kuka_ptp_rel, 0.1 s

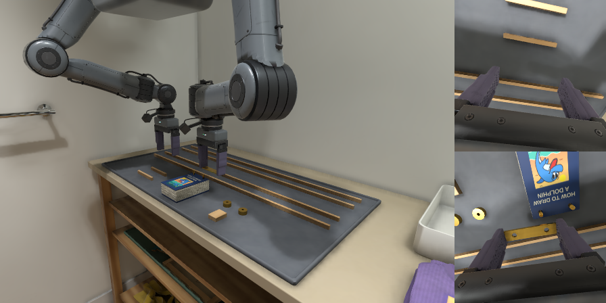R joints -10 21 -69 111 40 -87 35, 156 -38 86, 0 -1 -100, 7 100 -1, 79. L joints -44 5 -3 122 -10 -77 14, 169 229 86, 0 -1 -100, 1 100 -1, 94. Torso joints 623. Base. Camera -378 -634 372, 68 68 -28, 71 -71 1

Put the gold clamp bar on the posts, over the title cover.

R: PTP_REL {A1 0.79, A2 -1.40, A3 -0.74, A4 -1.47, A5 -0.36, A6 0.18, A7 0.41}
R: GRIP(71.0)
L: PTP_REL {A1 -0.28, A2 -0.20, A3 0.28, A4 0.03, A5 -0.18, A6 0.20, A7 -0.17}
